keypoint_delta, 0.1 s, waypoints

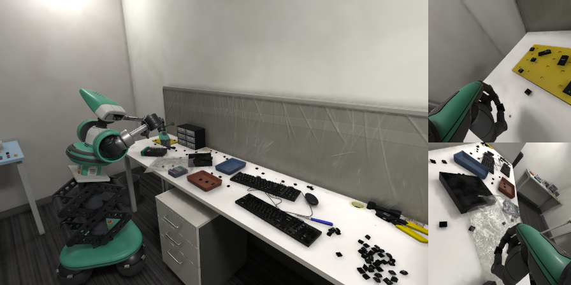R -380 616 1657, 0 100 1, 48 1 -88, 3, tips 19 33 106, 19 59 108, 7 44 65, -10 42 57, -22 41 52. L -617 620 1920, 1 100 0, 48 0 -88, 3, tips 18 -34 106, 19 -60 107, 7 -45 64, -10 -42 57, -22 -41 52. Base. Camera 702, 0 33 95, 100 1 0

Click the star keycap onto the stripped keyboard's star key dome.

R500500500503499495499499503t500503499i501496498m500500500r500500500l501500500 L500500500498500504503500496t500497499i499503499m500500500r500501501l500500500 B490406509
